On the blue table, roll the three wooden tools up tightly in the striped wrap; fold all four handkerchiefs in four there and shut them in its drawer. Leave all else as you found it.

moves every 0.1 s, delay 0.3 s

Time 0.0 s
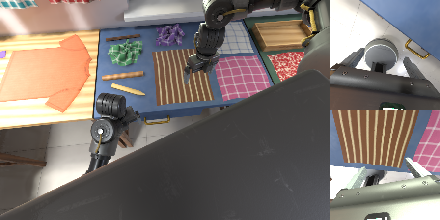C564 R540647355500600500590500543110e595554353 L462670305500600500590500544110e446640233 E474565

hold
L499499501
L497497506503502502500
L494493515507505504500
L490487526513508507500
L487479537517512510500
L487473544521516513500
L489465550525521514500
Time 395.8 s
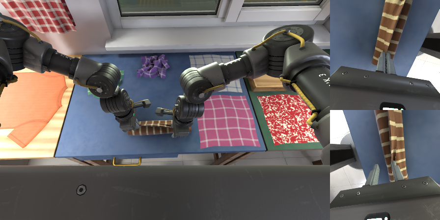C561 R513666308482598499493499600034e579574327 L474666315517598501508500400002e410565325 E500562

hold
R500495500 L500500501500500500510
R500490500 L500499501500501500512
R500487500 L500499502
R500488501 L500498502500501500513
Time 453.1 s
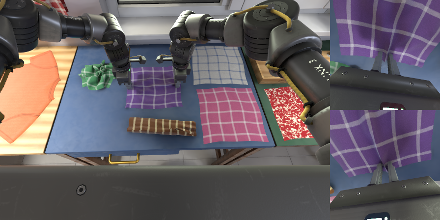C561 R518658365496600500496500600017e562562330 L462658363503600500505500400016e421554330 E500562

hold
R500503500500500500497
hold
hold
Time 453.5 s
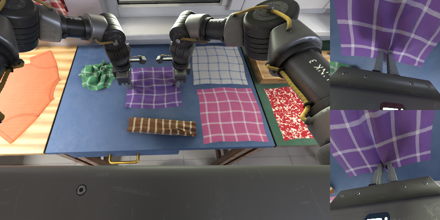C561 R518658365496600500496500600013e562562330 L462658363503600500505500400012e421554330 E500562

R500503501500499500497 L500503500499500499497
hold
R500503500500500500497 L500503500500500500497
hold
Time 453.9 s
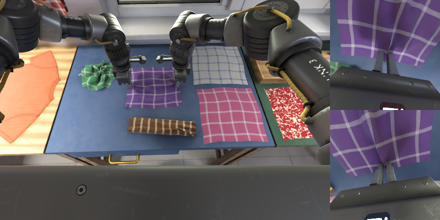C561 R518658365497600500496500600010e562562330 L462658363503600500505500400012e421554330 E500562

hold
hold
L499503500500500500497
R500503500499500500506
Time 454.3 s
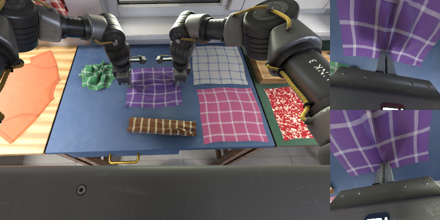C561 R518658365497600500496500600002e562561330 L462658363503600500505500400002e421555330 E500562

hold
L500503500499500500506
hold
hold
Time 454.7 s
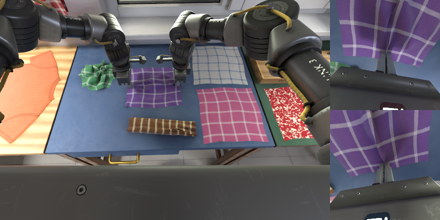C561 R518658365497600500496500600002e562562330 L462658363503600500505500400002e421554330 E500562

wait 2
R501499500 L500499500
R501494500 L499495500
R500490500e503489501 L499490501
R500487500 L500486500
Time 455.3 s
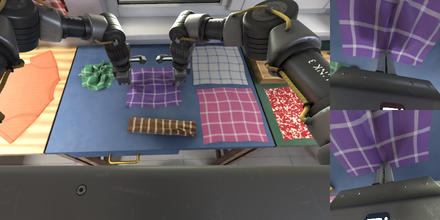C561 R518658365497600500496500600002e562562330 L462658363503600500505500400002e421555330 E500562

R500485499 L500484499
R501484499 L500485499
R500484500 L500485501
R500484501 L500484501
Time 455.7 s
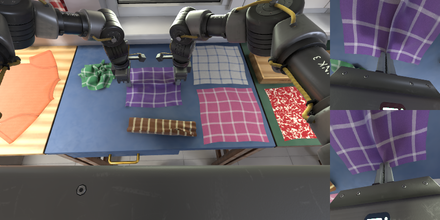C561 R518655365497600500496500600002e563558330 L462655362503600500505500400002e420552329 E500562

R500483501501500500500 L500483501501500500500
R500482501 L499481500
R500481500502500500500 L500481500502500500500e495483498
R500481500 L500481501
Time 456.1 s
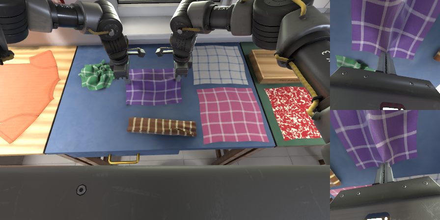C561 R518648365497600500496500600002e564554331 L462649363503600500505500400002e419548329 E500562

R501481501502500500500 L500482501502500500500
R500482502 L500481502
R500483502502500500500 L500483501502500500500
R500484502502500500500 L500484502502500500500
